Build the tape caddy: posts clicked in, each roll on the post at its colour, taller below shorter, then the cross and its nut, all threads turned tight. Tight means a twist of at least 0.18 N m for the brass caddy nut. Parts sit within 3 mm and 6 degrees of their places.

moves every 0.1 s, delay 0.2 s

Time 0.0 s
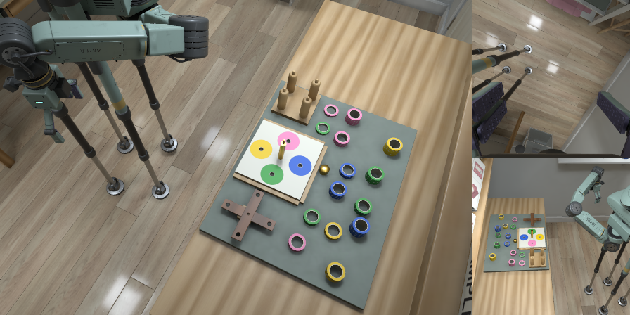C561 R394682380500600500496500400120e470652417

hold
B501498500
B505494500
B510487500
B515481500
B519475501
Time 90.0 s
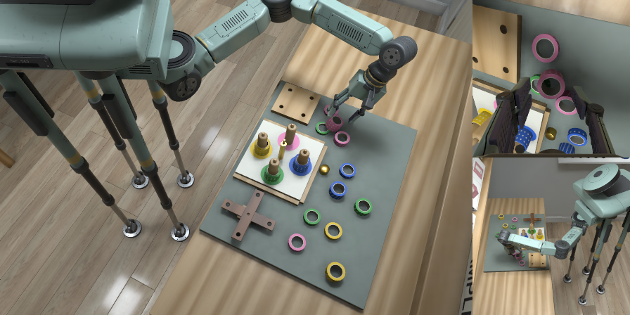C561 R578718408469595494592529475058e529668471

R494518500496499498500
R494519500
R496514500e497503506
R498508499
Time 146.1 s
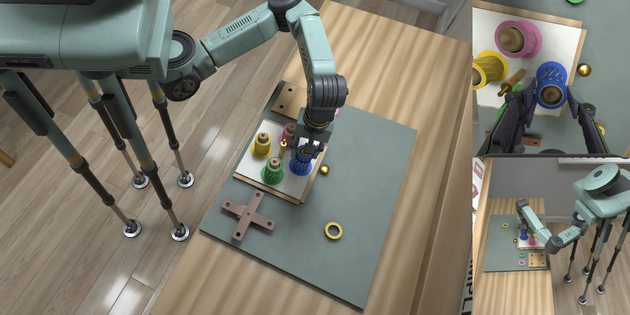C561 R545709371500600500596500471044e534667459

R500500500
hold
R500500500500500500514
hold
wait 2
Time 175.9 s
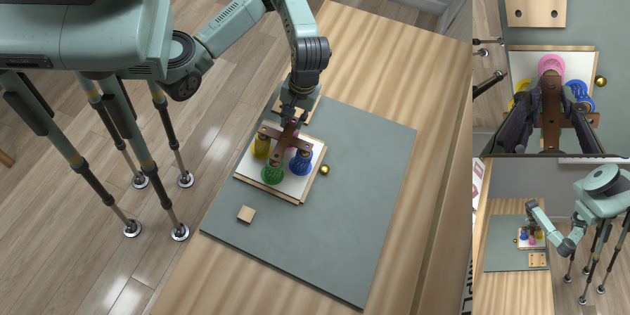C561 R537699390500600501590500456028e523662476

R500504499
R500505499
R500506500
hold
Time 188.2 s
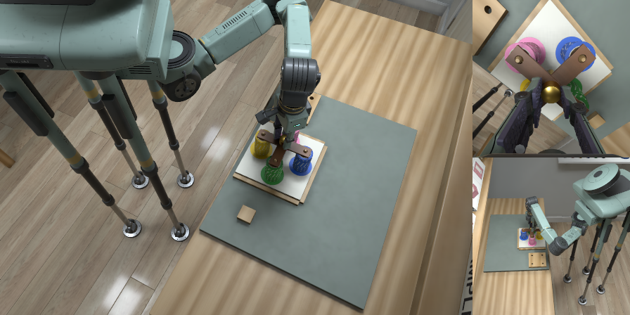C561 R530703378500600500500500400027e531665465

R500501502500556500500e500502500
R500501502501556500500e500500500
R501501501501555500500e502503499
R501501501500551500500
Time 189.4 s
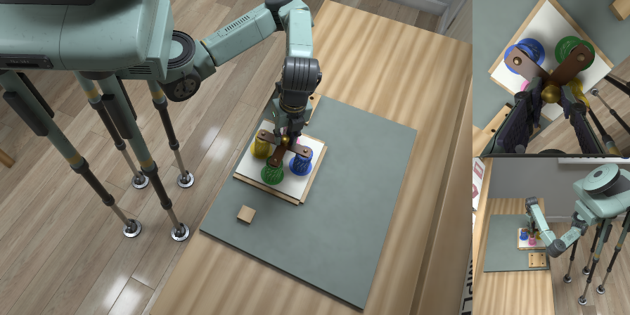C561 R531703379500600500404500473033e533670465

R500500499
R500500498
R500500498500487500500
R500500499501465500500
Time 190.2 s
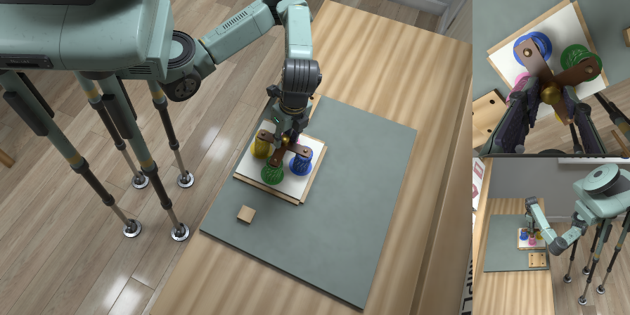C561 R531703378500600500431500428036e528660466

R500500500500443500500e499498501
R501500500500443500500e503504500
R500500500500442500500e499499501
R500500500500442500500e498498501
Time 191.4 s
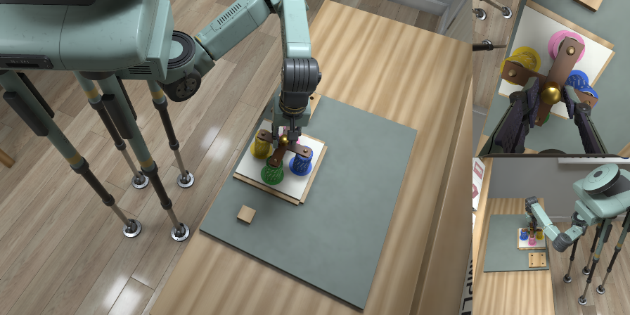C561 R531703378500600500599500517036e526656467

R500500500500443501500e499498500
R500500500500443501500e498497500
R500500500500442500500e500500500
R500500500500443500500e502504500
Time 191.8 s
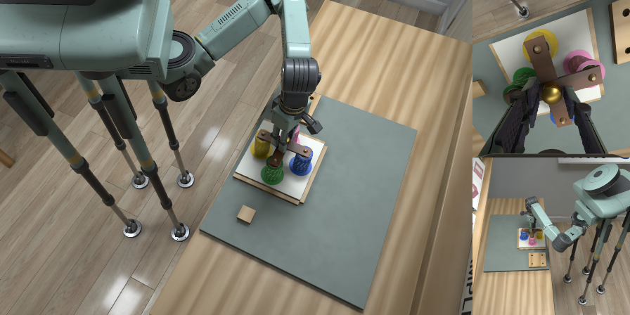C561 R531703378500600500544500590036e526656467

R500500500500443500500e501501500
R500500500500443500500e501501499
R500500500501443500500e499498500
R500500500500444501500e497495500
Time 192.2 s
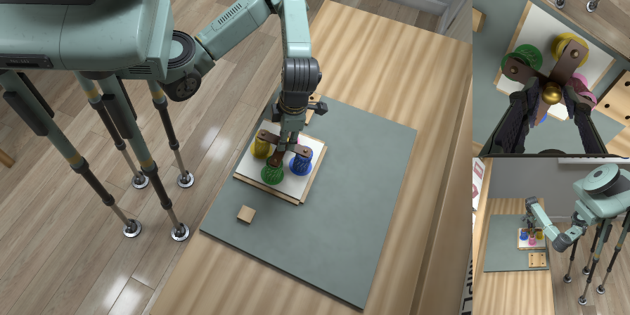C561 R531703378500600500463500593036e526657467

R500500500500444501500e491486502
R500500500500442500500e493489501
R500500500500455500500
R500500500500478500500e498497501
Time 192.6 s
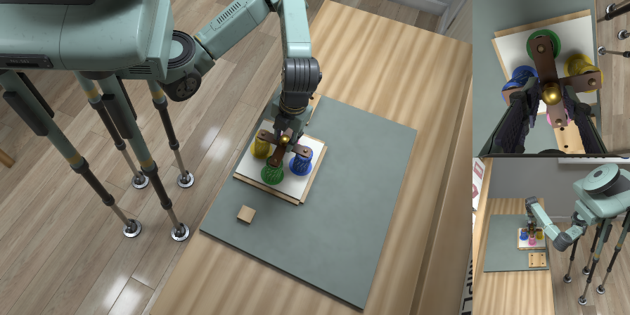C561 R531703378500600500410500545036e524653467

hold
R500500500500500500500
R500500500
R500500500500500500485
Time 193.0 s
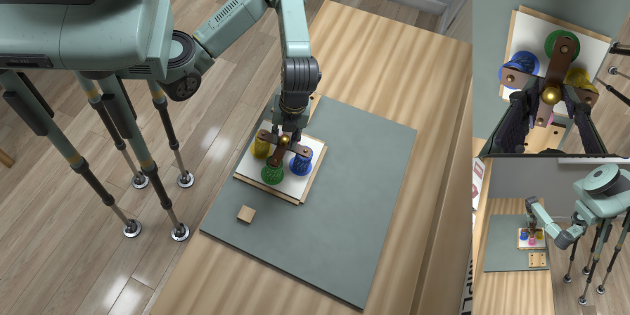C561 R531703378500600500401500516036e523652467

hold
hold
hold
hold
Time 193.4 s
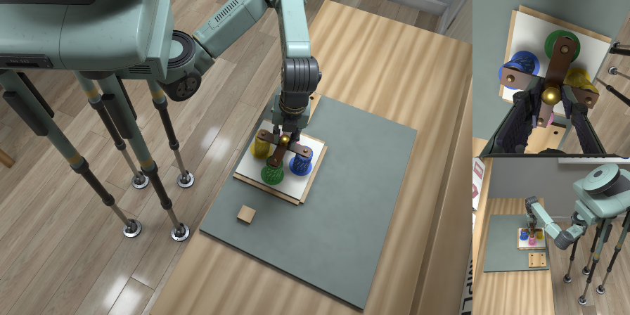C561 R531703378500600500401500516027e523652467

hold
R500500500500513500500
R500500500500535500500
R500500500500551500500e517528496
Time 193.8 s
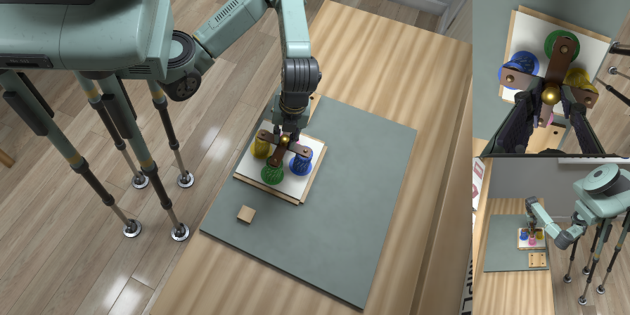C561 R531703378500600500403500522027e524653467

R500500500500556500500
R500500500499556500500e513524496
R500500500499557500500e507514498
R500500500499556500500e502504500
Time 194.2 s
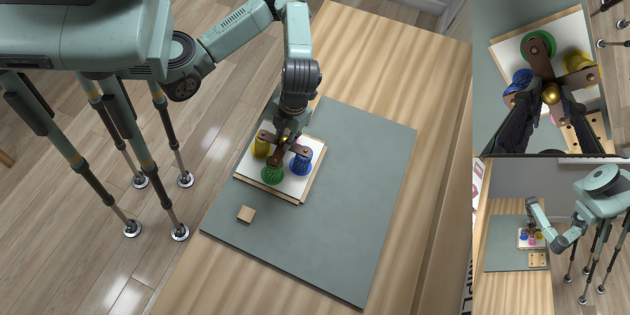C561 R531703378500600501447499585027e530664465

R500500499499557499500e499499501
R500500499499557500500e500501501
R500500499499558500500e500501501
R500500499499558500500e499500502
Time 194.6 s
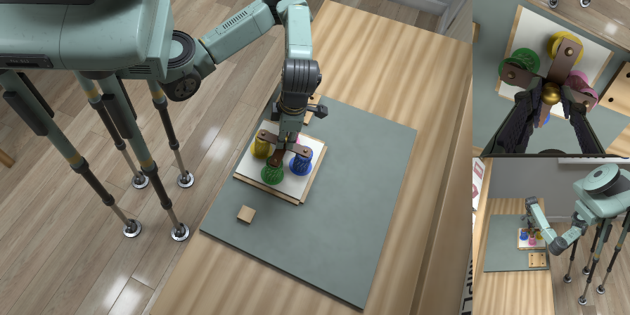C561 R531703378500600501536499593027e531665465

R500500499499557500500e500502501
R500500499499557501500e500502501
R500500499499557501500e500500501
R500500499499557501500e501502501
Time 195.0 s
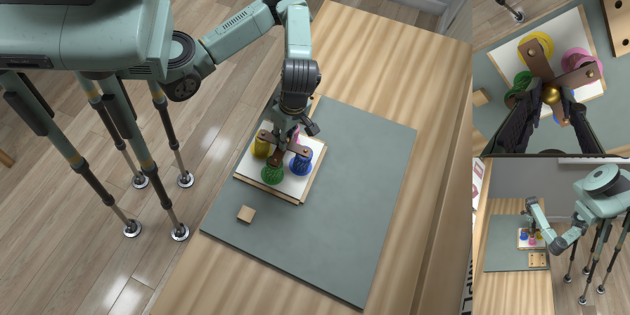C561 R531703378500600501589499545027e531665465

R500500499499557501500e500501501
R499500499499558501500e499500501
R499500499500557501500e501502500
R499499499500558500500e501501499
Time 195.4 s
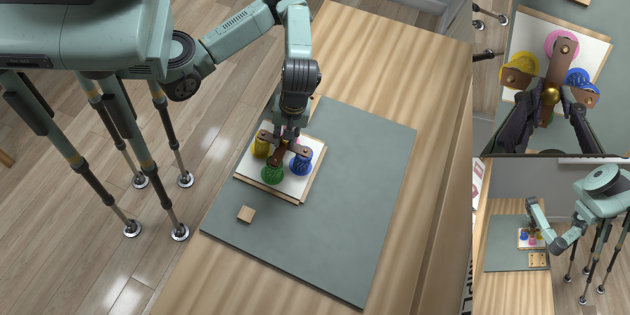C561 R531703378501600500593500464027e531665465

R499499499500557500500e500499500
R499499500500557501500e500500500
R499499500500557501500e500500500
R499499500500557500500e499498500
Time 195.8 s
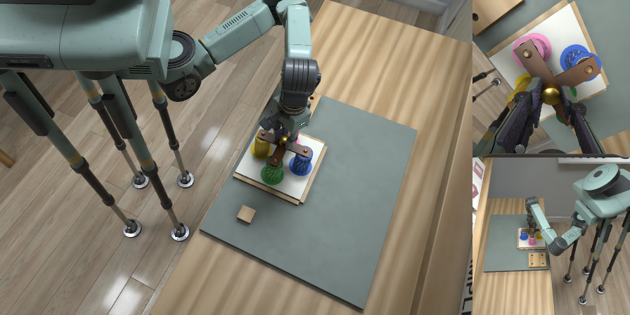C561 R531703378500600500526500403027e531665465

R499499500500557500500e500499499
R499499500500557500500e500499499
R499499500501557500500e500498499
R500499500500556500500e501501499
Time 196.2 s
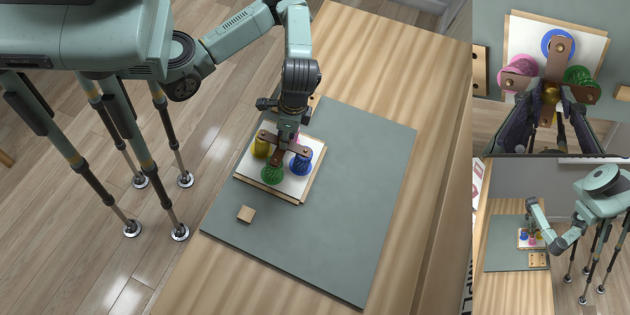C561 R531703378500600499454500411026e531666465

R500499500500558500500
R500499500500545499500e508514494
R500499500500523499500
hold
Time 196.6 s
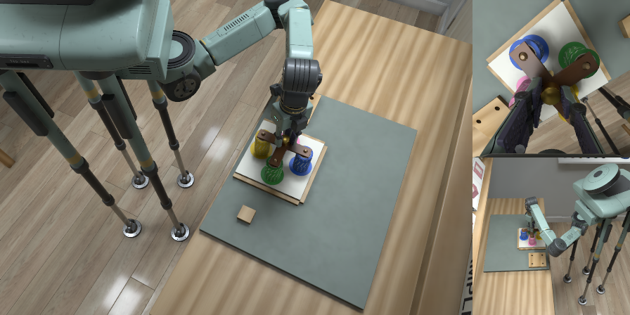C561 R531703378499600500404499471026e533670464

hold
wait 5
R500499499501500499510
R500499499501500499509
R500499500500500500500
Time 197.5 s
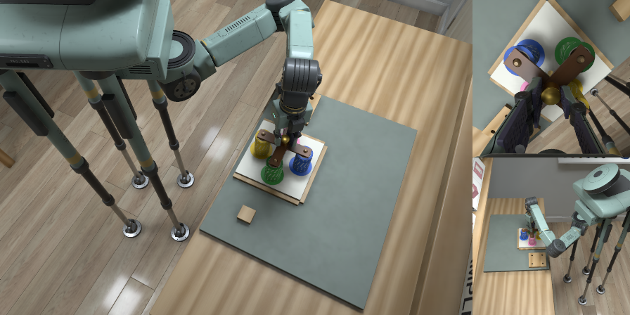C561 R531703378500600500404500473026e533670464

hold
R500500500500487500500
R500500500500465500500
R499500500500450500500
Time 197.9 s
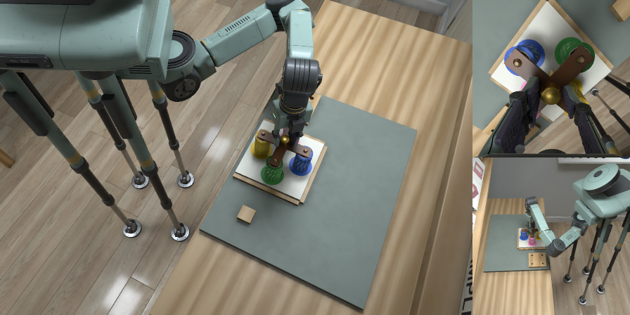C561 R531703378500600500404500471036e533669464

R500499500500444500500e483470507
R500500500500443500500e485475505
R500500500500442500500e491485503
R500500500500443500500e497495501
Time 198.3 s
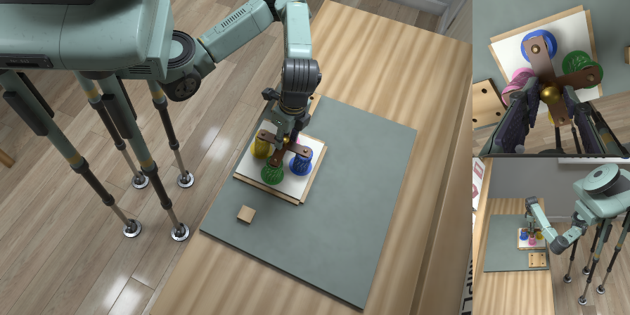C561 R531703378500600500447500415036e527658466

R500499500500442500500e500500500
R500500500500442500500e500501500
R500500500500443500500e501502500
R500500500500444500500e499499501
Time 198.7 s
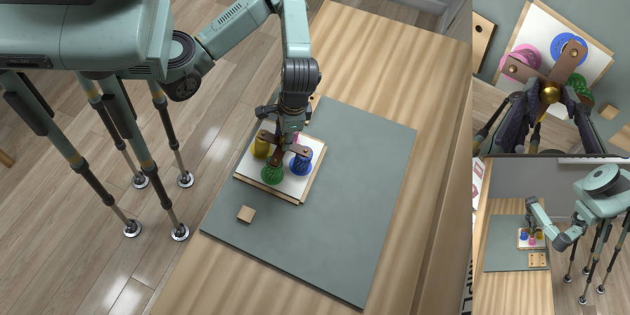C561 R531703378500600500528500404036e526657467

R500500500500443500500e498497501
R500500500500443500500e500499501
R500500500500443500500e503504500
R500500500500443500500e502504500
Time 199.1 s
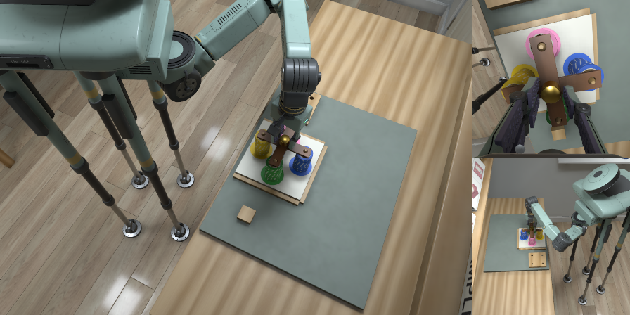C561 R531703378500600500590500456036e526656467

R500500500500443500500e499499501
R500499500500444500500e499498501
R500500500500442500500e499499501
R500501500500443500500e499499500
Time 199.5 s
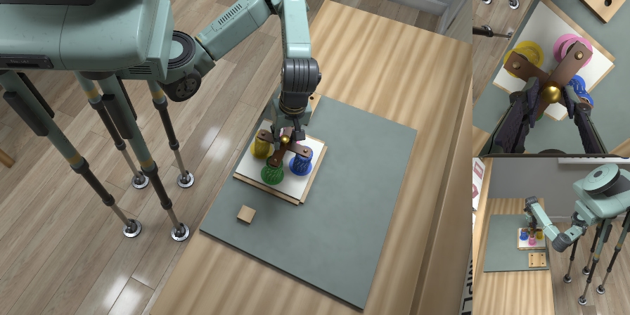C561 R531703378500600500593500537036e526656467

R500500500500443500500e501501500
R500499500500443500500e503504500
R500500500500443500500e499499501
R500500500500442501500e498497501
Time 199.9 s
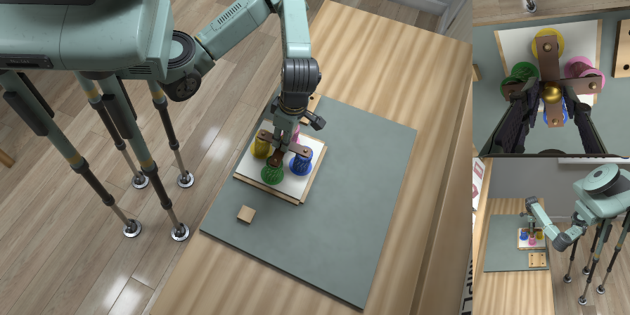C561 R531703378500600500535500594036e526657467

R500500500500443500500e500501500
R500500500500443500500e502503500
R500500500500442500500e499499500
R500500500500444500500
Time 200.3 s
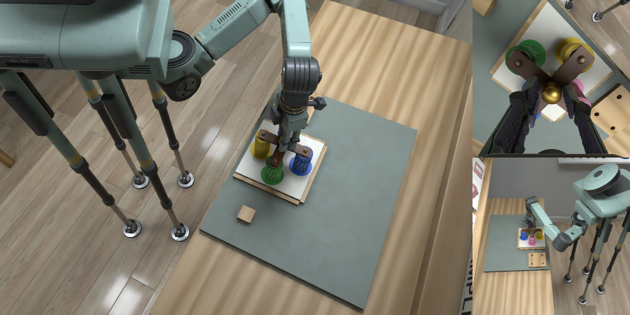C561 R531703378500600500453500588036e526657467

R500500500500444500500e491486501
R500500500500454500500e496494500
R500500500500478501500
hold
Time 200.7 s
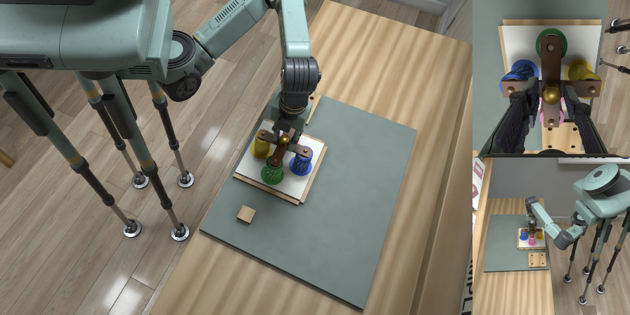C561 R531703378501600500404501527036e523653467

R500500500500499500500
hold
hold
R500500500500501500485
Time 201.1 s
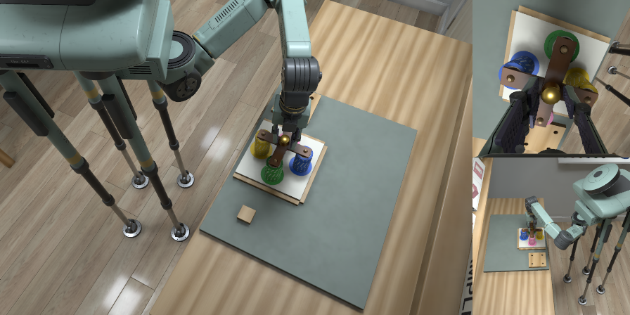C561 R531703378500600500401500515036e523652467

hold
hold
hold
hold
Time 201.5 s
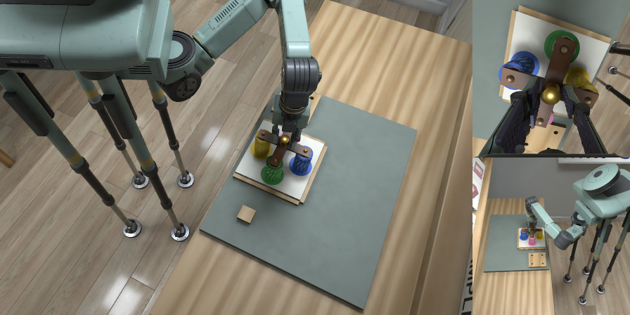C561 R531703378500600500401500516027e523653467

hold
R500500500500512500500
R500500500500534500500
R500500500500551500500e518529496
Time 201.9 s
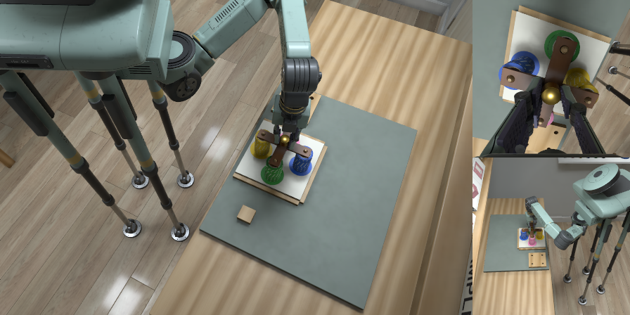C561 R531703378500600500403500522027e524653467

R500500500500558500500
R500500500499556500500e514525494
R501500500500558500500e507512497
R501500500500557500500e500500500
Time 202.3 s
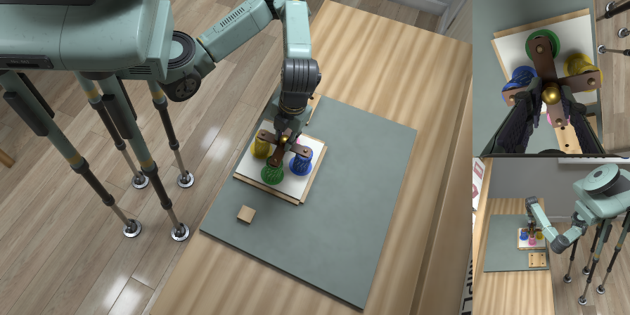C561 R530703378500600500447500585027e531665465

R501500499500556500500e500499500
R501500499500557500500e501501499
R501500499500557500500e499498500
R501500499500557500500e500499500
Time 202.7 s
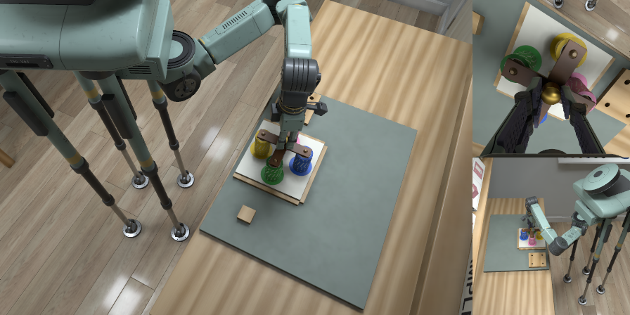C561 R530703378500600500516500599027e531666465

R501500499500557500500e501500499
R500500498499558500500e499498500
R500500498499558500500e500500499
R500500498499557500500e501501499
